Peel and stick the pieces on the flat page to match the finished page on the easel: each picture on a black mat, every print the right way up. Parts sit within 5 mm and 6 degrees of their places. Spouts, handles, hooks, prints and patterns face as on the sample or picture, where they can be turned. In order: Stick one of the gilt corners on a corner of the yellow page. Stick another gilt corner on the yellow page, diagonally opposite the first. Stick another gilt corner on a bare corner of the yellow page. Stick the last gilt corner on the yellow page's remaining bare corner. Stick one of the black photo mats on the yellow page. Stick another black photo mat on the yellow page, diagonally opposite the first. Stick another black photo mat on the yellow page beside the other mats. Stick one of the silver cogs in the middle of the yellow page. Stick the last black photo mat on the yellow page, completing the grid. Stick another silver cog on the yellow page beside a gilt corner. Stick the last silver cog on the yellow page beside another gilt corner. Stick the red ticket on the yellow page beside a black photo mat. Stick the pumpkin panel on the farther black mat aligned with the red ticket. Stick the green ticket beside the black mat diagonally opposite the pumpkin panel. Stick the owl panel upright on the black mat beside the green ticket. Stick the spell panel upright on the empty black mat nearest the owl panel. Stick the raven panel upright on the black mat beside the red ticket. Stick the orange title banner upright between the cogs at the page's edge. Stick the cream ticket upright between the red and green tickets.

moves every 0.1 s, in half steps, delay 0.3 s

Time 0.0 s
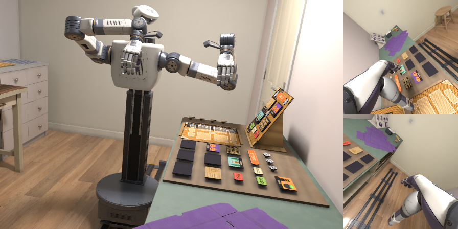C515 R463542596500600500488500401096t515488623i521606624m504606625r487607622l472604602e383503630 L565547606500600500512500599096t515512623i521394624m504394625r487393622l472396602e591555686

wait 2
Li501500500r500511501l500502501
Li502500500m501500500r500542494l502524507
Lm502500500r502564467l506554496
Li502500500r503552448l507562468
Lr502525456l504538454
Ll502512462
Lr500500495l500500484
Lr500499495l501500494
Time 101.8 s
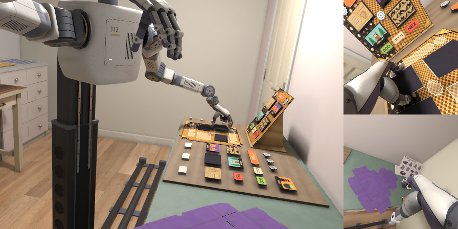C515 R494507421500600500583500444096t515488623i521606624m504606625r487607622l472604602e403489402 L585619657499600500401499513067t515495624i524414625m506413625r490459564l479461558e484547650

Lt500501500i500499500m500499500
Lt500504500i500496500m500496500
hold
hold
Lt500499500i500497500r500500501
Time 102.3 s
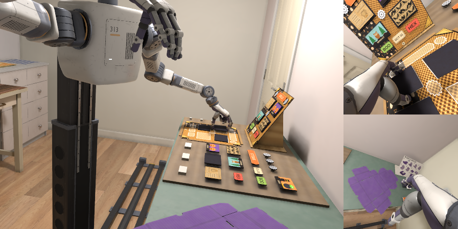C515 R494507421500600500583500444096t515488623i521606624m504606625r487607622l472604602e403489402 L585620657500600499401500511068t515496624i524413625m506412625r490459564l479461558e484548650

L500494500t500499500i500498500l500500501
L503488500
L516486501502500499500r500501501
L529488498502500496500
L542494499500500493500
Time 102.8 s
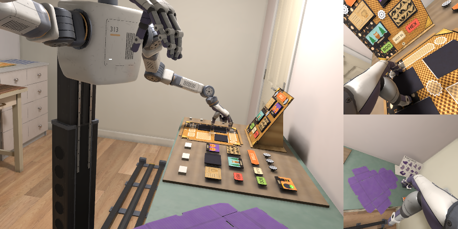C515 R494507421500600500583500444096t515488623i521606624m504606625r487607622l472604602e403489402 L585619657500600499401500511074t515498624i524408625m506409625r490459565l479461559e484548650

L547498499498500491500
L546502501
L534506499499500496500
L520512500
L507514500
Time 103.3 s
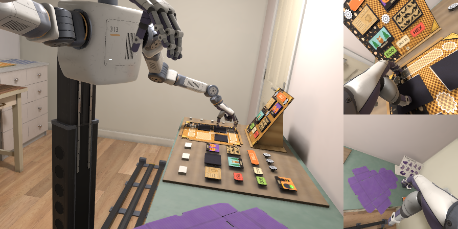C515 R494507421500600500583500444096t515488623i521606624m504606625r487607622l472604602e403489402 L593617657505600499401505511074t515498624i524408625m506409625r491460566l479461559e489548649

L500512500
hold
hold
hold
L496504498t500498500
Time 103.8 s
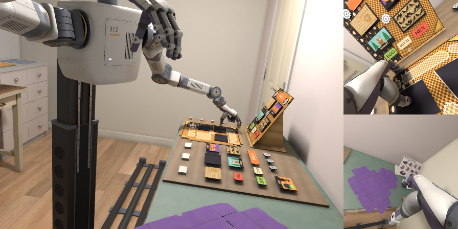C515 R494507420500600500583500444096t515488623i521606624m504606625r487607622l472604602e403489402 L597618657506600499401506511075t515499624i524408625m506409625r491460566l479461559e494549647

L495496494t500493500i500507500m500506500
L491482482500500500500t500487500i500513500m500512500
L485468466501500502500t501488500i500513500m500512500
L475462444501500504500t500488500i500507500m500511500
L469466426499500506500t500497500i500505500m500505500
